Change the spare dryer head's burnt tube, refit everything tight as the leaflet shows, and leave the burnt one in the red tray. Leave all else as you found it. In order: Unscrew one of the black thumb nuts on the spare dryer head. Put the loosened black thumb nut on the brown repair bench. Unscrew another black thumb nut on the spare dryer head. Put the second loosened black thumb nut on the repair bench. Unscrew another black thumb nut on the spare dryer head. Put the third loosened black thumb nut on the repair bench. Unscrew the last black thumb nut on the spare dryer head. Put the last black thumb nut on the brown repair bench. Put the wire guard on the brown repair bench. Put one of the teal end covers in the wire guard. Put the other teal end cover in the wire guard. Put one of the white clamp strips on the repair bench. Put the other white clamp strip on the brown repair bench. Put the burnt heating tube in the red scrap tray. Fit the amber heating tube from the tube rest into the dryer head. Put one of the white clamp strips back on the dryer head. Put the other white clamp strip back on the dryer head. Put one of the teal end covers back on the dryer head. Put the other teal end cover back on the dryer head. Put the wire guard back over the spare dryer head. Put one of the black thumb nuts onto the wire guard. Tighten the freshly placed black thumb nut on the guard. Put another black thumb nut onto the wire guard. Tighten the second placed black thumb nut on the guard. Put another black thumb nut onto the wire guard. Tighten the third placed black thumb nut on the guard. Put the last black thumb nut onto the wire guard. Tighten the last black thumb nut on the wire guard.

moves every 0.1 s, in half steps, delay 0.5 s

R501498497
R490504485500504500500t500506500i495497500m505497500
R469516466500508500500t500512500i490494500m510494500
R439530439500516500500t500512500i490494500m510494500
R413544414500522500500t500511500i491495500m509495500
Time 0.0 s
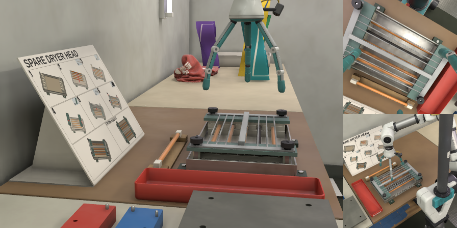C511 R544535518500600500476500403175t500404700i583548700m417548700e597437586

R398554397501528502500t500511500i490495500m510495500
R390558390501530502500t500511500i490495500m510495500
R398554397501528502500t500511500i491495500m509495500
R414544411499522503500t500511500i491494500m509494500
R442530440499516503500t500511500i491494500m509494500
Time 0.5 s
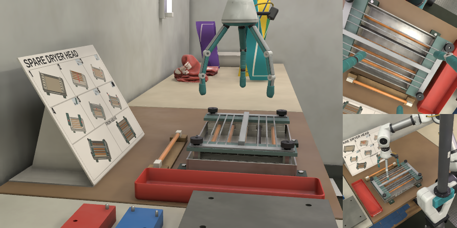C511 R536539510501600500469500405152t500418700i572541700m428541700e589441576

R470514468t500511500i490494500m509494500e476536472
Rt500511500i490494500m510494500
Rt500511500i490494500m510495500
Rt500511500i490494500m510495500
Rt500512500i490494500m510494500
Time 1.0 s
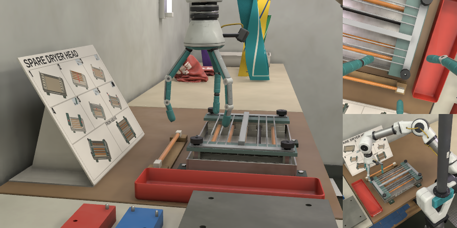C511 R515550490501600500452501412113t500438700i555532700m445532700e576455554

Rt500512500i490494500m510494500
Rt500512500i489494500m510494500
R503496496t500512500i489494500m511494500
Rt500513500i489494500m511494500
Rt500506500i489494500m511494500
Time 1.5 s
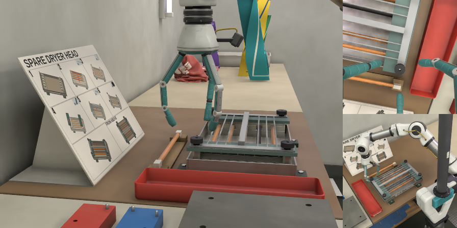C511 R515551489500600500451500413081t500454700i541523700m459524700e575456553

Rt500506500i495497500m505497500
Ri496498500m505497500
Rt500512497i489493496m511493496
Rt500501500i498499500m502499500
R502504499500502500500
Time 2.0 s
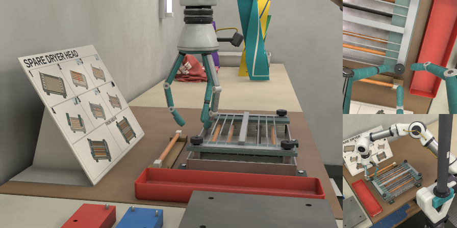C511 R515550489500600500451500413043t500473700i524514700m475515700e575456553

R500524500500506500500i505503502
R499546498500510500500
R499554498500512500500
R499550498500512500500
R502530499
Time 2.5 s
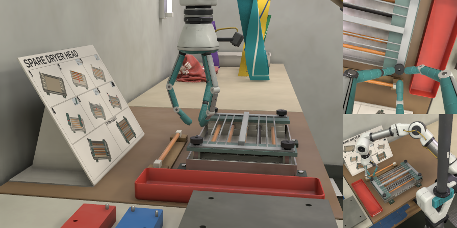C511 R515550489500600500451500413030t500478699i518510699m481511699e575456553

R502514499
hold
hold
hold
Rt500504500i497498500m503498500
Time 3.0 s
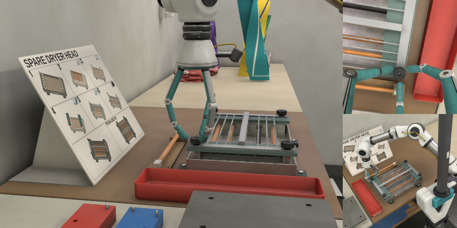C511 R514560489500600500444500417034t500477700i520511700m480512700e572460552

R502498499501498502500t500506500i495497500m505497500
hold
R502498499500498500500t500506500i495497500m505497500
R501498497500496500500t500502499i498499499m502499499
R501498497500492500500t500510496i487493495m513492495
R503498496500480500500t500519492i476486489m524486489
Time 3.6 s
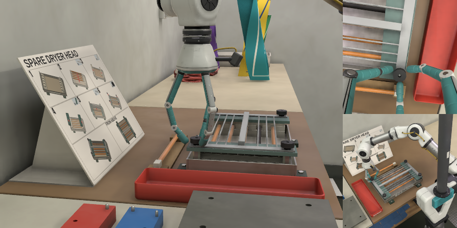C511 R514560489500600500444500417028t500480700i518510700m482510700e572460552

R504498498500466500500t500526490i469482485m531482485e487520514
R502496499500446500500i471481486e481530525
R502496499500428500500
R501496497500408500500t500524491i473480487
R501496497500390500500
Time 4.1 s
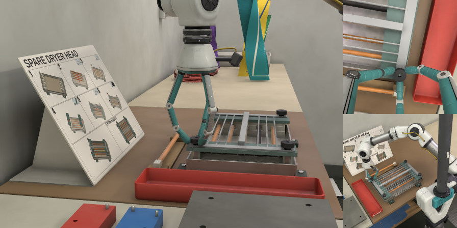C511 R514560489500600500449500414021t500483699i514509699m485508699e572460553

R501496497500374500500
R501496497500364500500
R501496497500358500500
R501496497500356500500i472480486
R503496496501356502500
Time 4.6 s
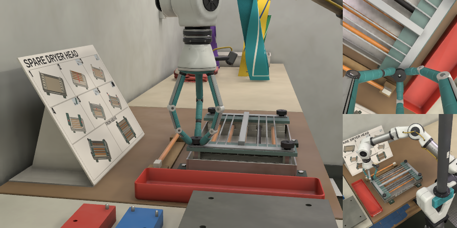C511 R514560489500600500500500400020t500483699i513509699m486508699e569466557

R503496496501356502500
R501496497500356500500e489528510
R501496497500356500500
R501496497500356500500i472479486m528482486
R501496497500356500500
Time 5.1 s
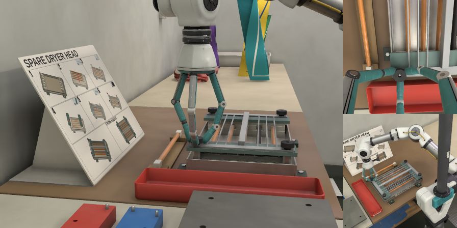C511 R514560489500600500589500455020t500484699i514509699m486509699e566472561

R501496497500356500500
R503496496500356500500e494522505
R503496496500356500500
R503496496500356500500
R503496496500356500500
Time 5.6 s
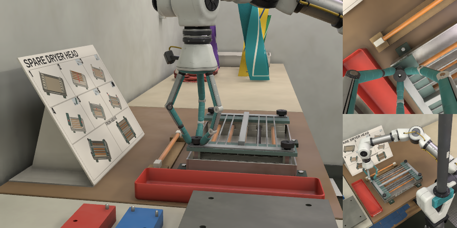C511 R514560489500600500589500545020t500484699i514509699m486509699e564477563

R503496496500356500500
R503496496500356500500i473478486m529481486e495520503
R503496496500356500500
R503496496500356500500
R503496496500356500500
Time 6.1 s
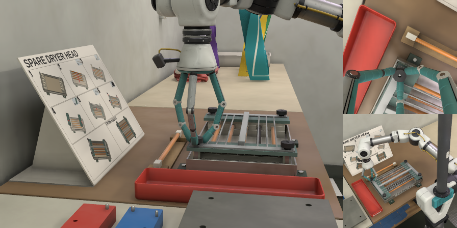C511 R514560489500600500507500600020t500484699i514509699m486509699e562482564

R503496496500356500500
R503496496500356500500e496516500
R503496496500356500500
R503496496500362500500
R504496498500400500500
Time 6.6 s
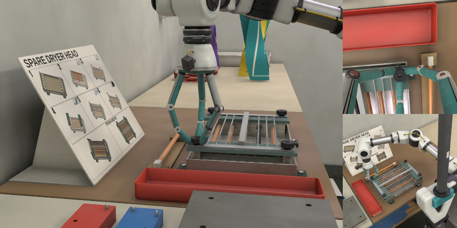C511 R514560489500600500418500557020t500483699i514509699m486509699e561485565

hold
hold
R503496496502494499500
hold
Rt500524491i474477486m528481486
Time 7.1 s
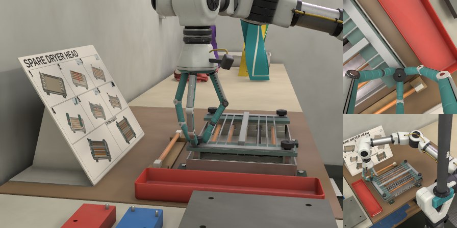C511 R514560489500600500407500464020t500483699i514508699m486509699e560488566

hold
R504496498500504500500t500512496i486488494m515490494
R504496498500510500500t500501500i499500500m500500501
R504496498500532500500t500499500i500501500m499500500
R504498498500564500500t500499500i501501500m499500500
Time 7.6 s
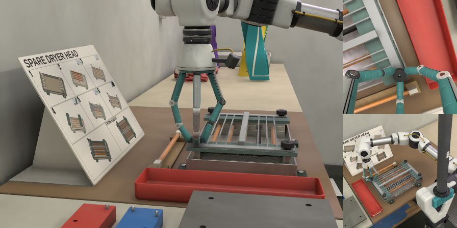C511 R514560489500600500410500456020t500483699i514508699m486509699e560489565

R502498499500598500500t500498500i501501500m499500499
R502498499500622500500t500497499i502501499m498500499e503486496
R502498499500634500500t500496499i503502499m497500499
R501500497500640500500t500498500i502501500
R501498497500642500500m499500500
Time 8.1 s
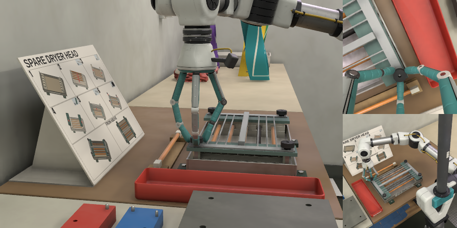C511 R514560489500600500404500471025t500481699i516509699m484511700e560488565

R501498497500644500500t500500501i501501501m499500501
R501498497500644500500i501500500
R502498499500644500500t500499500e504482494
R502498499502642499500t500499500i501500500
R502498499500642500500
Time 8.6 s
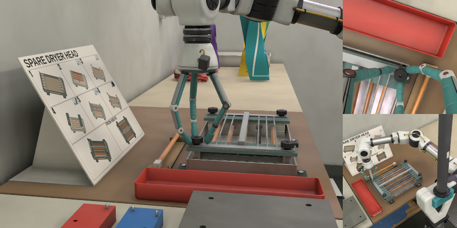C511 R514560489500600500420500559031t500478699i519511699m481511699e561485565

R503500496500642500500
R502500499500644500500
R501498497500644500500
R502498499502644499500e508478489
R504498498502644499500
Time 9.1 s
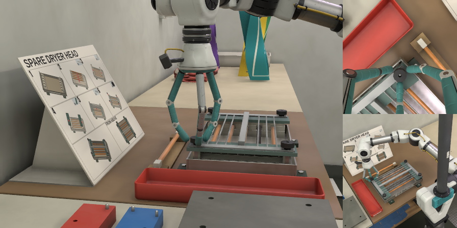C511 R514560489500600500509500600033t500477699i520511699m480511700e562481564

R502498499500642500500
R503498496500642500500
R501496497500642500500
R501498497502644499500
R502498499502644499500
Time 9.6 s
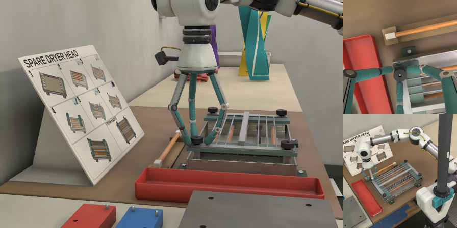C511 R514560489500600500590500543033t500477699i520511699m480511700e564477563

R502498499500644500500e511472483
R502498499501644502500
R501498497501644502500
R503498496500642500500
R502498499500618500500
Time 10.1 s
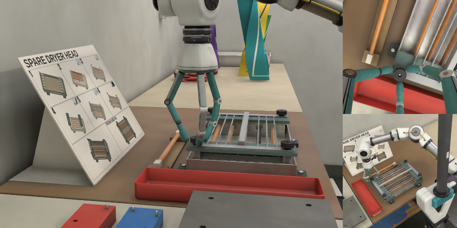C511 R514560489500600500583500445033t500477699i520511699m480511700e566472561

R502498499500574500500
hold
hold
hold
hold
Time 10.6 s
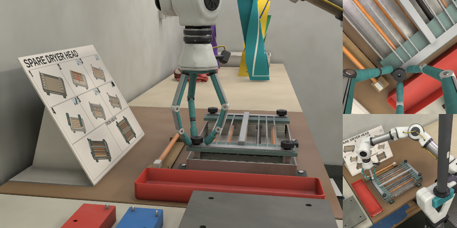C511 R514560489500600500498500400033t500477699i520511699m480511700e569466557

R502498499500498500500t500502500i498499500m503498500
R502498499500496500500t500504500i496498500m505497500
R502498499500488500500
R501498497500476500500t500504500i496498500m504498500
R501498497500452500500t500504500i497498500m501499499
R501498497500426500500t500501500m504498499
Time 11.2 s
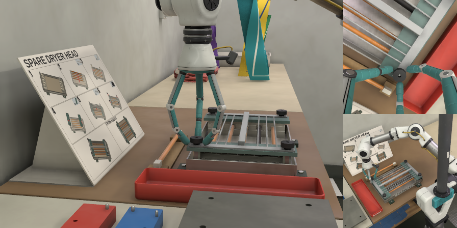C511 R514560489500600500484500401033t500477699i520511699m481511700e569465557

R502498499500396500500t500506498i492494497m511495496
R501498497500376500500t500512496i486491494m517492494
R502498499500364500500t500514495i484490493m519491493
R504498498500360500500i484490493
R504498498500358500500i484489493m518493493
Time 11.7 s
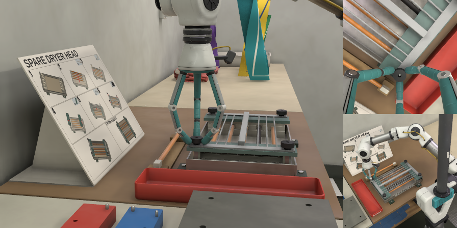C511 R514560489500600500502500400025t500481700i516510700m484508700e568466558

R504498498500356500500e490524507
R502496499500356500500
R501496497501356502500
R501496497501356502500t500511497i487489495m517495495
R501496497500356500500t500509497i489490495m515496495
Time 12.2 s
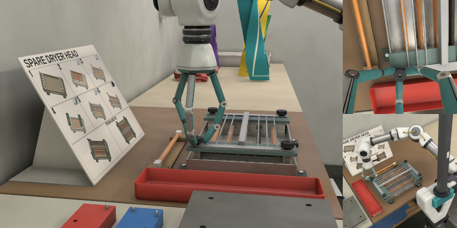C511 R514560489500600500580500439021t500482699i514509699m485507699e565473561

R502498499500358500500t500507498i490491496m513497496
R502498499500358500500m513496496
R502498499500356500500
R502498499500356500500
R501498497500356500500e494520501
